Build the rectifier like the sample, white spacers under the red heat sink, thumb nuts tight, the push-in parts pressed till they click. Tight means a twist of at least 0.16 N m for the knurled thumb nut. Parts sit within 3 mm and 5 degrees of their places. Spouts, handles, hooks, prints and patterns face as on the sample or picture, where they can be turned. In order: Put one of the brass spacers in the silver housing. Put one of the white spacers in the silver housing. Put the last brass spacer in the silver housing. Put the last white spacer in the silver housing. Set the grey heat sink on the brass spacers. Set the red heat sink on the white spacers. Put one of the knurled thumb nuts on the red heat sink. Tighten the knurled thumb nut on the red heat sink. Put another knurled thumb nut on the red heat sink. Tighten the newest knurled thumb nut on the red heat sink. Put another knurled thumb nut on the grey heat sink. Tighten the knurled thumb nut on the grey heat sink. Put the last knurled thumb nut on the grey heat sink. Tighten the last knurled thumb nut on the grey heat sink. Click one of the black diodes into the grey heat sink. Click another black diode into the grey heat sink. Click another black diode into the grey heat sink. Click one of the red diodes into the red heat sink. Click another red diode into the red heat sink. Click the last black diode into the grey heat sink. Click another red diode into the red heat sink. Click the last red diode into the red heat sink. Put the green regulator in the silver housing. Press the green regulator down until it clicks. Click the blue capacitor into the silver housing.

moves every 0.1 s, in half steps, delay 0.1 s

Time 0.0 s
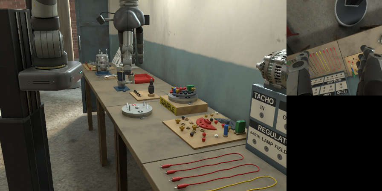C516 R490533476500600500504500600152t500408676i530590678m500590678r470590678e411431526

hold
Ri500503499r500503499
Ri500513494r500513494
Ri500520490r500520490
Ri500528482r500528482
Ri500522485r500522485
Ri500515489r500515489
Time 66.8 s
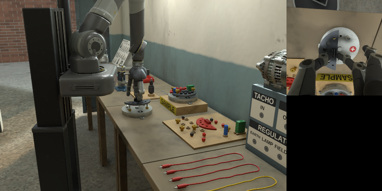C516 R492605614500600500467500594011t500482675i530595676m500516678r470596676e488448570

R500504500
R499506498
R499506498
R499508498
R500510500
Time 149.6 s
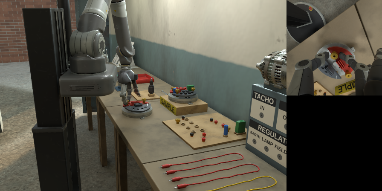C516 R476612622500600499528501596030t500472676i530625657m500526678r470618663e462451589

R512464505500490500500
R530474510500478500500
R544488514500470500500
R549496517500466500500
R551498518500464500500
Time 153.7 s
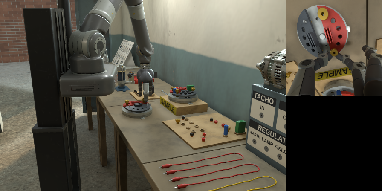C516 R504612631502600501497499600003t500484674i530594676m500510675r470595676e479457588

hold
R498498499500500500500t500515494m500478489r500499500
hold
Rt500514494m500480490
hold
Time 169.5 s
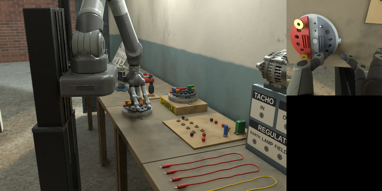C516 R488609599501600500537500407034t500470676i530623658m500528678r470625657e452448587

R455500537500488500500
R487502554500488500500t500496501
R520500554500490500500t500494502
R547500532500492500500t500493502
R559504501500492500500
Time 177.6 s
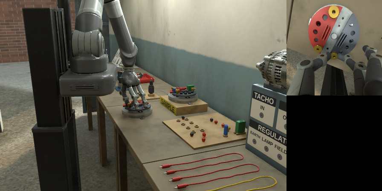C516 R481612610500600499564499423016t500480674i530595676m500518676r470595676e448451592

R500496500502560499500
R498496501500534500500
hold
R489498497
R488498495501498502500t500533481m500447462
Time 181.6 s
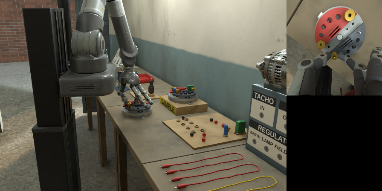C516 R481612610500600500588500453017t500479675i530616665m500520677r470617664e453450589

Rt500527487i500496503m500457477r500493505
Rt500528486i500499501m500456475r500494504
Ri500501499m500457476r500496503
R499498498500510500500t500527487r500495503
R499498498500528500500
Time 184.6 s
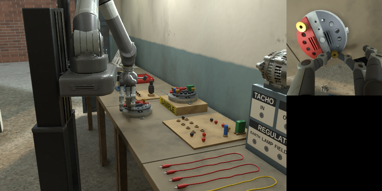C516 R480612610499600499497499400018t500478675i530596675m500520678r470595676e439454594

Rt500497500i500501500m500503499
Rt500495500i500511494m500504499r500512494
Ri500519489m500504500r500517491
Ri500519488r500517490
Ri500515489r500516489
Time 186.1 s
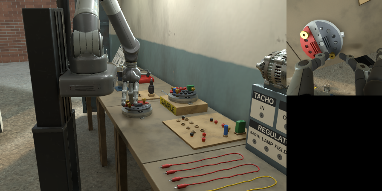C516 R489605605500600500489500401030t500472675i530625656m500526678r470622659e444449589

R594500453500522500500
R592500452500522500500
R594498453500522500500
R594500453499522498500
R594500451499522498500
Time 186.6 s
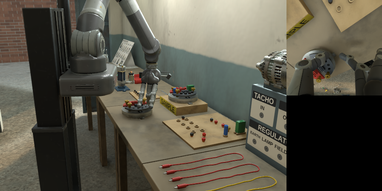C516 R513605593499600500470500405030t500472675i530625657m500526678r470622659e459452590

R592498452500522500500
R594500451500522500500
R594500453499522498500
R593500454499522498500
R593500454499522498500
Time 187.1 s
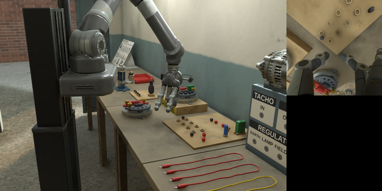C516 R542605579499600500449500414030t500472675i530625657m500526678r470622659e480460591

R594500453501522498500
R594498451502522499500
R594498451500522500500
R594500453499522498500
R595500455499522498500
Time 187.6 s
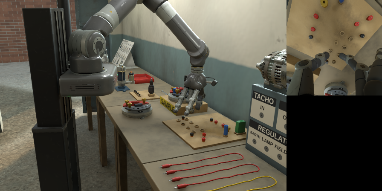C516 R566605567499600500433499426030t500472675i530625657m500526678r470622659e495468589

R594500451499522498500
R592502452501520498500
R591510454501520498500
R589518457501520498500
R567528467501516498500
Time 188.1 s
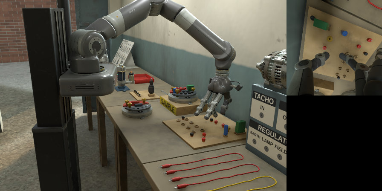C516 R594607552500600500418500443030t500472675i530625657m500526678r470622659e516485581

R538536480499510498500
R516528491
R504514501
R501504502
hold
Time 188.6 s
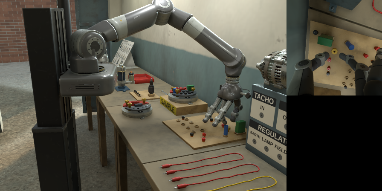C516 R600613550500600500415500447030t500472675i530625657m500526678r470622659e521492578

hold
hold
R499512498
R499524498
R499530498
R499528498e505520503
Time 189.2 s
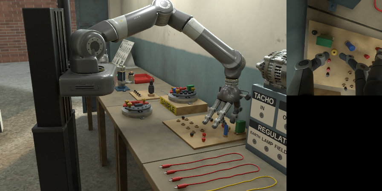C516 R600616549500600500416500447030t500472675i530625657m500526678r470622659e522493578

R498522499e505518503
R498516501t500503500m500496500r500502498e504512501
R500510500t500504500e502508501
Rm500495500
R500500500t500504500m500495500
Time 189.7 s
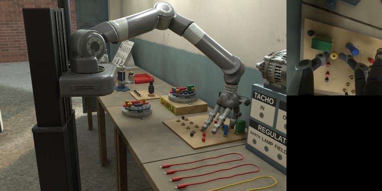C516 R600622549500600500415500447026t500474675i530625657m500524678r470622660e523497579

R500500500t500504500m500496500
Rm500495500
Rt500501500m500497499
Rt500504499i500497503m500492497r500501499
Rt500507497i500493506m500487494r500496503
R500502500t500508497i500493506m500486495r500493506
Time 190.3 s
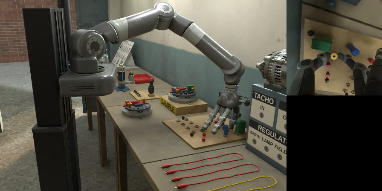C516 R600622549500600500415500447019t500477676i530624657m500519678r470621660e523498579

Rt500509497i500492506m500486495r500492506
Ri500492506r500494504
Ri500492506
Ri500492505r500494504
Rt500509497i500492505r500493504
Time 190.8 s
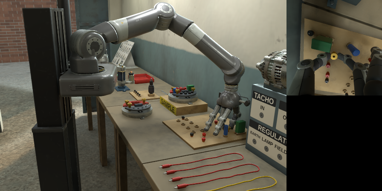C516 R600622549500600500415500447017t500478675i530613667m500518677r470610669e523498579

R498488499i500492505
R496464501500498500500i500492505
R486440510500490500500r500496502
R468430524501478502500i500497502r500496502
R452438535501470502500
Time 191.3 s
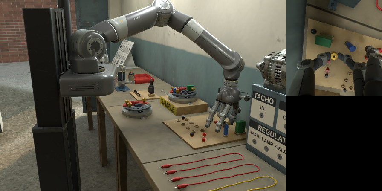C516 R598615550501600500417501444017t500478675i530601674m500518677r470602673e520492580

R443456540500466500500r500496502
R440476543500464500500i500501499
R442488542501462502500
R442496542499462502500
R442498542499464502500i500498501r500498500
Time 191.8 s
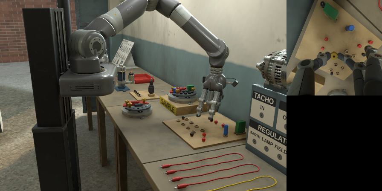C516 R583604561501600501440501420017t500478675i530601674m500518677r470597675e507475583

R442498542501464502500
R442500542501464502500
R444500542500464500500
R442500542500464500500
R442500542501464502500
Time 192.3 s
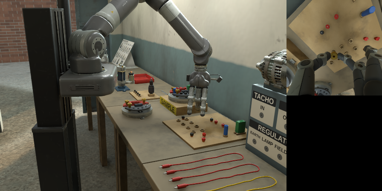C516 R567604573500600500472501404017t500478675i530599675m500518677r470595676e497466585

R442500542501462502500
R444498542500464500500
R442500542500464500500
R441500541499464502500
R443500540499464502500
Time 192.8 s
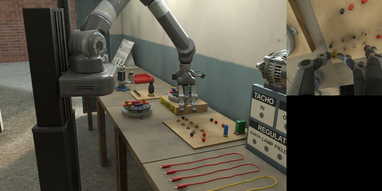C516 R550604585500600501508501400017t500478675i530599675m500518677r470595676e487459586

R442500542500464500500
R442498542500464500500
R442498542501462502500
R444500542501464502500
R442500542500464500500
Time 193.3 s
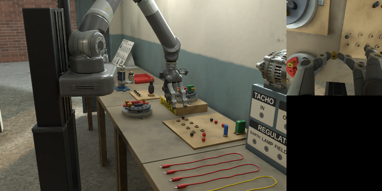C516 R534604597500600500543500410017t500478675i530599675m500518677r470595676e478454586

R441500541500464500500
R442500542502464501500
R442500542501464502500
R443500540500464500500
R442502542500462500500
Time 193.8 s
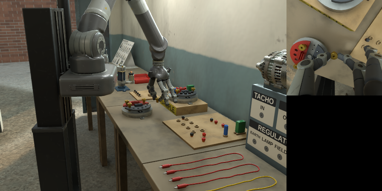C516 R518604609499600500572500431017t500478675i530599675m500518677r470595676e470451586

R449506538500466500500
R459512529501474502500e481506514
R474514518501484502500e489508514
R490512507e500506508
R498508501e505504503
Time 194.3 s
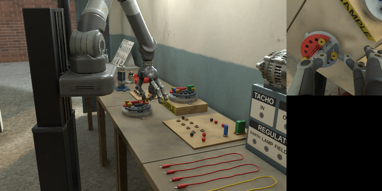C516 R505606618499600500589500454017t500478675i530599675m500518677r470595676e464452590

Re504500499
hold
hold
hold
R501504498
R501508498501500498500
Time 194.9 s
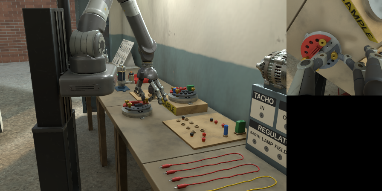C516 R505607618499600500589501453017t500478675i530599675m500518677r470595676e465453590

R500510500
R498510501
R500512500
R500510500
R500506500
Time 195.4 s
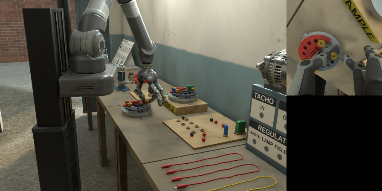C516 R505611618500600500589500454017t500478675i530599675m500518677r470595676e466454591

R499504498500506500500
R499504498500544500500
R499504498500586500500
R499502498500602500500
R499502498500606500500
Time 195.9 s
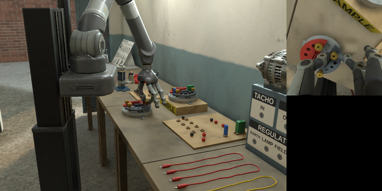C516 R505611618500600500568500427017t500478675i530599675m500518677r470595676e463456594

R500504500500606500500
R500502500500598500500
R500502500500562500500
hold
hold
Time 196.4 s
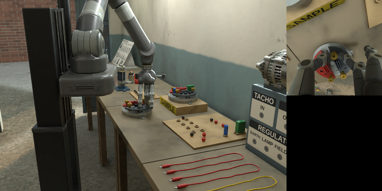C516 R505611618500600500488500401017t500478675i530599675m500518677r470595676e452460600

hold
R500500500
hold
hold
hold
R500500500
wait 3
Rt500506498m500491497r500499501
Rt500502499m500497499r500499500
R500502500t500499500m500501500r500500499
Rt500498500m500502500r500501500
Rt500496500m500503500r500501500
Rt500495500i500502499m500505500r500502499
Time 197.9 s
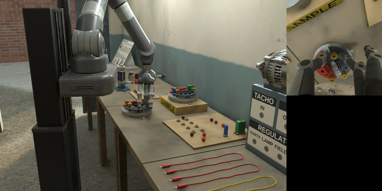C516 R505611618500600500487500401021t500476675i530599675m500521678r470596675e452460600

Rt500494500i500513492m500506500r500514492
Rt500496500i500515490r500517491
Ri500515490r500522487
Ri500515489r500516489
Ri500511491m500501500r500511491
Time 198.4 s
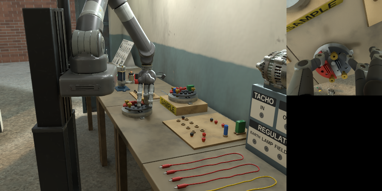C516 R505611618500600500487500401032t500471675i530612666m500527678r470613666e452460600

Ri500507494
R499498498i500502498r500505496
R498490492i500505496
R501486483
R519490471500496500500
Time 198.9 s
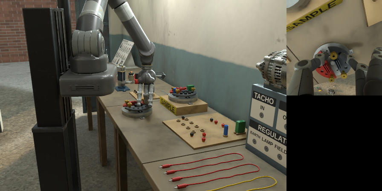C516 R505610617500600500487500401034t500471675i530621660m500527678r470623659e452459599

R532498461500492500500i500501499
R518502449498490501500t500502500
R488502447498488501500t500503500
R459502468500488500500t500504500
R443502496499488502500
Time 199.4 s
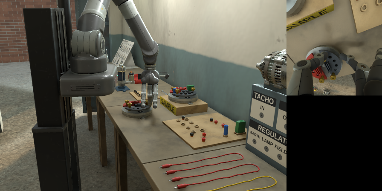C516 R509609606501600500494500400037t500467676i530625657m500528678r470625657e458455594

R452502529498488501500t500501500
R479502550498488501500
R515502552500488500500t500497501
R544500537500490500500t500495502
R558502506500490500500t500494502
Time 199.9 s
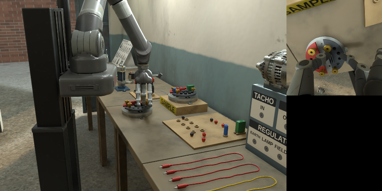C516 R502609614500600500506500400031t500473675i530625657m500528678r470625657e454456596

R555504475500490500500
R529502452500490500500
R498502444500490500500
R467502460500490500500t500504499
R445502485498488501500
